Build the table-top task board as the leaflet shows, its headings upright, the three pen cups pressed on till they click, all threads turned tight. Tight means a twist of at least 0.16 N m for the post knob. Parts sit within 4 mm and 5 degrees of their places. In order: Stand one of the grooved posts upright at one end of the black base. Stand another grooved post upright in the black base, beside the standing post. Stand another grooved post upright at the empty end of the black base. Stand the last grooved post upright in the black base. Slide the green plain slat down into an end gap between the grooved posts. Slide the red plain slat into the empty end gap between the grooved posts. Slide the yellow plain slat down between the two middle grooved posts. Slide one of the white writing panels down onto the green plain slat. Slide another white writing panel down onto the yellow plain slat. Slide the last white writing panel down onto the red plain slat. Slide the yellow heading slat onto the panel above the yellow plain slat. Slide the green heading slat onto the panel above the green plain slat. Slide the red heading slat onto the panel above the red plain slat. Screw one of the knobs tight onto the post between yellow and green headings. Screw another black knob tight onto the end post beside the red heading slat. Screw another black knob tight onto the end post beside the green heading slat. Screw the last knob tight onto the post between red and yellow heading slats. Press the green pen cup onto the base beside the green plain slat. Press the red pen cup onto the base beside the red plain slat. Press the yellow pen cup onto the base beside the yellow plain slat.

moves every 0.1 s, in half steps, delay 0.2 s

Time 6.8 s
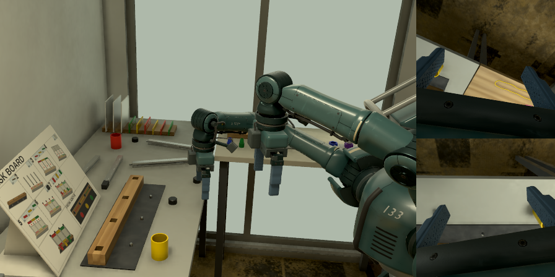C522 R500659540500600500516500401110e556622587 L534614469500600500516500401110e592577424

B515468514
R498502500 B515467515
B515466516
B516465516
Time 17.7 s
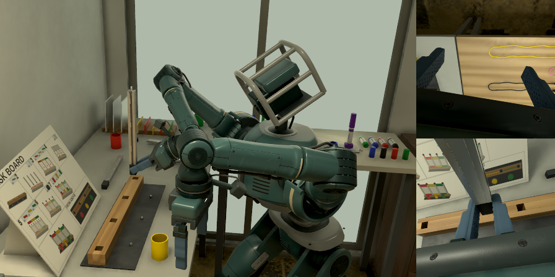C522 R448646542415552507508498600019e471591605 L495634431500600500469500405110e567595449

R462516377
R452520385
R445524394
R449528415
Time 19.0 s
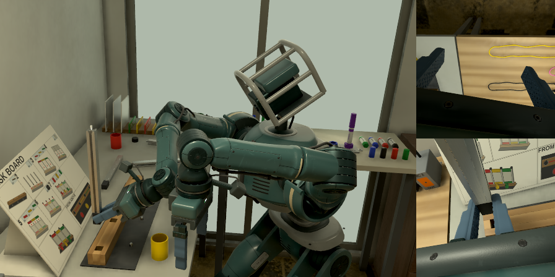C522 R432657495415553507507499600019e476610565 L495634431500600500469500405110e567595449

R496510501
R498510502
R500510502
R500510500
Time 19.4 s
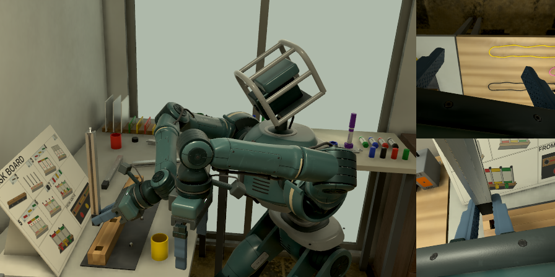C522 R431659495415553507507499600019e476611565 L495634431500600500469500405110e567595449

R500510500
R502510500
R502510500
R500510500
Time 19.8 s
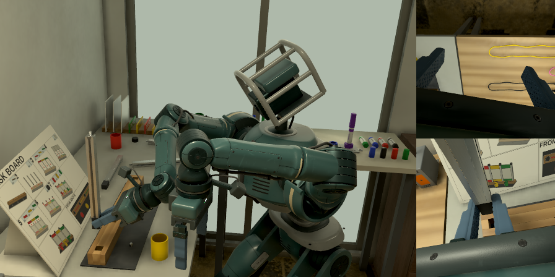C522 R431662495415553507507499600019e475612564 L495634431500600500469500405110e567595449

R500510500
R500510500
R500510500
R500510500
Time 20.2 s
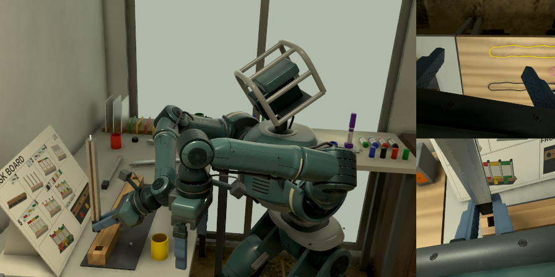C522 R431664495415553507507499600019e475613564 L495634431500600500469500405110e567595449

R500510500
R500510500
R500510500
R502510500
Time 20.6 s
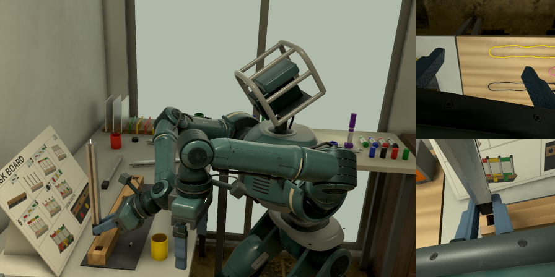C522 R431667495415553507507499600019e475615564 L495634431500600500469500405110e567595449

R502510500
hold
hold
R500498500500500500517
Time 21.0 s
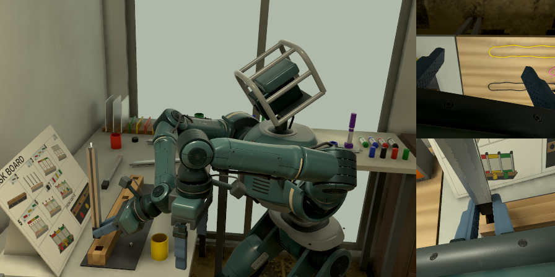C522 R431669495415553507507499600019e475616563 L495634431500600500469500405110e567595449

R500500500
R500500500
hold
hold
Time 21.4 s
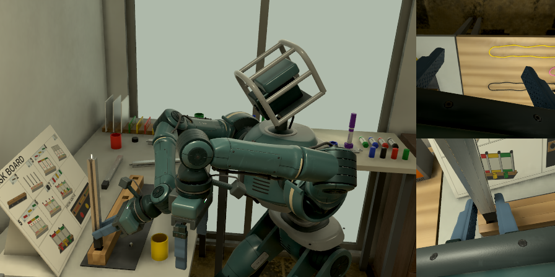C522 R431669495415553507507499600031e475616563 L495634431500600500469500405110e567595449

hold
hold
hold
R518488499
